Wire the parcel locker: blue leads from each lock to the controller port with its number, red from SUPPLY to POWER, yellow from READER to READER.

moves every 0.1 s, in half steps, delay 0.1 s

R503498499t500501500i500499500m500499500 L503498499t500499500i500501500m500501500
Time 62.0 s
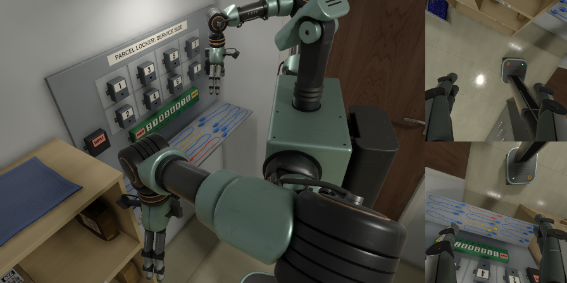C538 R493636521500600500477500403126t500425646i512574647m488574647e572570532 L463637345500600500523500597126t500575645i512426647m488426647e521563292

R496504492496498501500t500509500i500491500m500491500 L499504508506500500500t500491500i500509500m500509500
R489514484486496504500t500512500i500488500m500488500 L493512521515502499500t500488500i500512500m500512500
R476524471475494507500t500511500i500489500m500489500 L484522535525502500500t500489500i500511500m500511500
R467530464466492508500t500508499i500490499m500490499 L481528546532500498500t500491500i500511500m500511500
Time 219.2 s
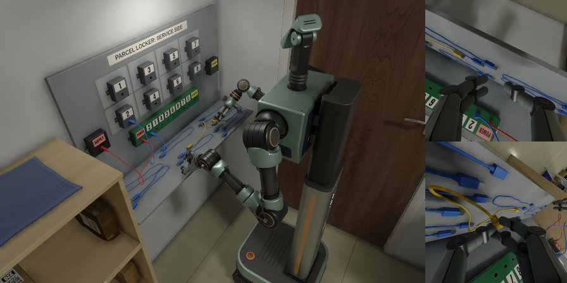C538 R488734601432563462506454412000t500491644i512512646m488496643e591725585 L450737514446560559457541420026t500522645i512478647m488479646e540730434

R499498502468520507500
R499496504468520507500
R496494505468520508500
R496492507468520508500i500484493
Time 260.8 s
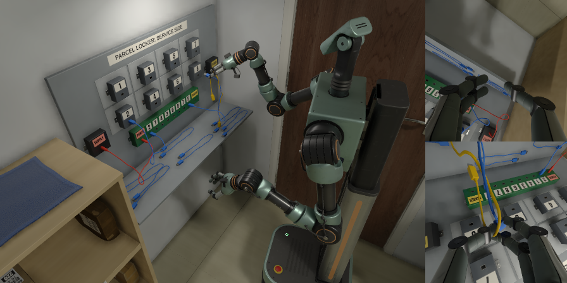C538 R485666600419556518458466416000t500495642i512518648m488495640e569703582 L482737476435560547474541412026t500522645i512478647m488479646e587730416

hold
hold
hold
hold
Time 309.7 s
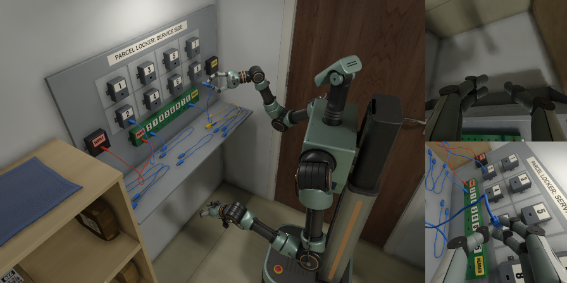C538 R481669583401508486488406532000t500492644i512512646m488499643e577734588 L472778478443559557423486437026t500522645i512478647m488479646e574759406

R447418487477494524500
R434432502481494521500
R428454521487494515500
R433478533493498508500t500513493i500478489m500496497
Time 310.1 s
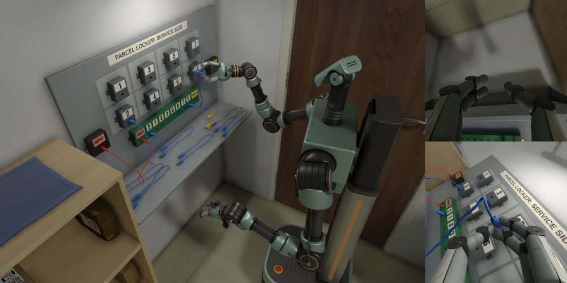C538 R470651580402488481502412547000t500492644i512512646m488499643e563728581 L472778478443559557423486437026t500522645i512478647m488479646e574759406

R450492532t500517491i500475487m500493496
R465496524t500520489i500473485m500491495
R475498517t500514493i500477488m500496498
R479500514t500509496i500480491m500500499
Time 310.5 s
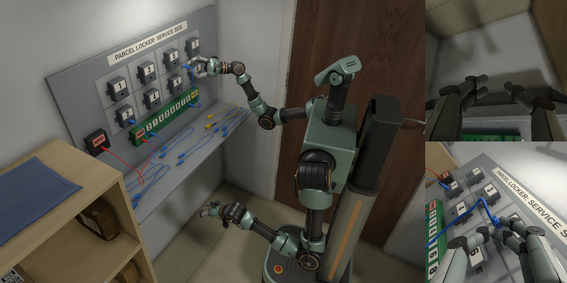C538 R459649586403484481504413549000t500492644i512512646m488498641e558722580 L472778478443559557423486437026t500522645i512478647m488479646e574759406

R486500510
R491498508
R496498505
hold
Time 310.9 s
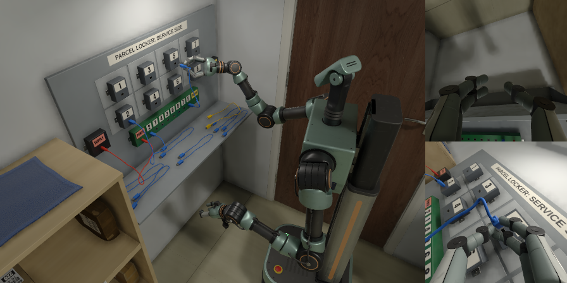C538 R455649588403484481504413549000t500492644i512512646m488499641e557720580 L472778478443559557423486437026t500522645i512478647m488479646e574759406

hold
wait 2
R499496504499500497500
R496496511497502495500
R493496515497502495500
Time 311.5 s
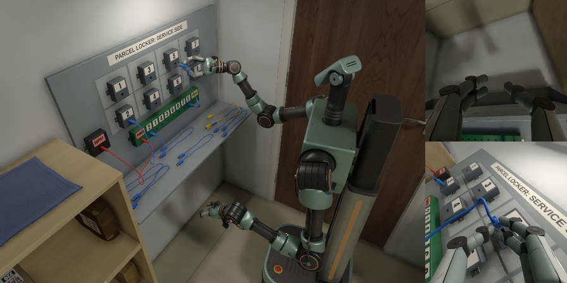C538 R454649589403485481504413550000t500491644i512512646m488499641e557719580 L472778478443559557423486437026t500522645i512478647m488479646e574759406

R493498516499502496500
R492498512
R493498508501500498500
R492496504
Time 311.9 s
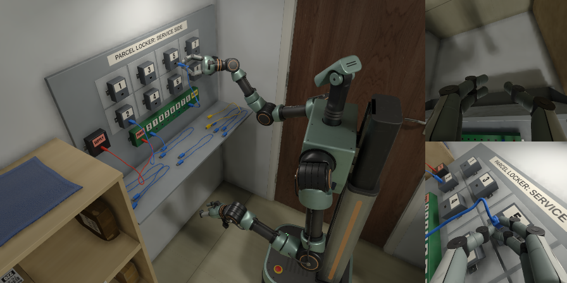C538 R452649592402487482502414550000t500491644i512512646m488499641e556717581 L472778478443559557423486437026t500522645i512478647m488479646e574759406

R492496504
R493498502
R495498503
Rt500512494i500479489m500497499
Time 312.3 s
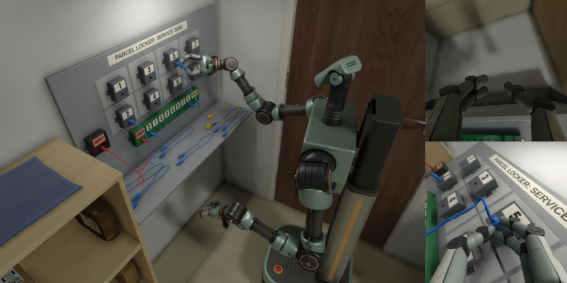C538 R450649593402488482501414550000t500491644i512511646m488499641e555715582 L472778478443559557423486437026t500522645i512478647m488479646e574759406

Rt500515493i500477488m500495498
Rt500519490i500474486m500492496
Rt500522488i500472484m500490495
Rt500525485i500470482m500489493
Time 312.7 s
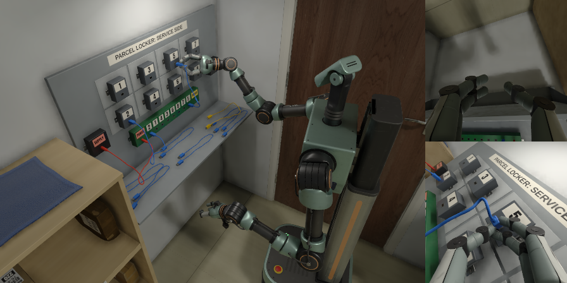C538 R450649593402488482501414550000t500492644i512511646m488497641e555715582 L472778478443559557423486437026t500522645i512478647m488479646e574759406

Rt500527482i500467479m500487492
hold
R500496500t500527483i500466479
R497496501
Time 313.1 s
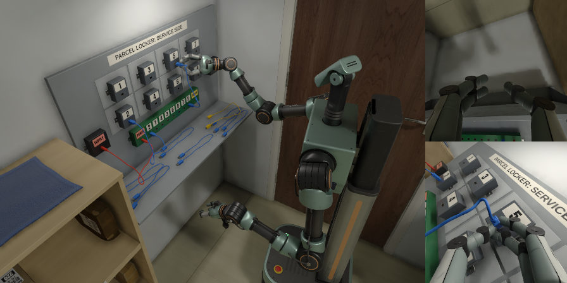C538 R450649593402488482501414550000t500493643i512512646m488496640e555715582 L472778478443559557423486437026t500522645i512478647m488479646e574759406

R493498502
R490498505
R487498506
R485498508
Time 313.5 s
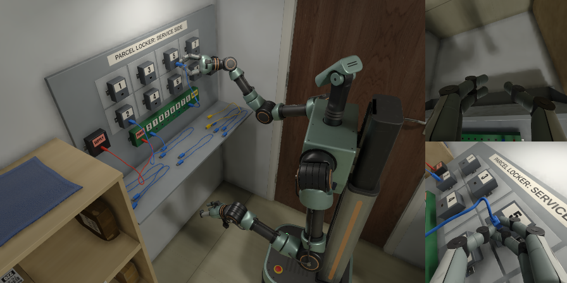C538 R449649593402488481501414550000t500493643i512511646m488496640e555714581 L473778478443559557423486437026t500522645i512478647m488479646e574759406

R483500507
R485500508
R483500507t500530480i500470485
hold
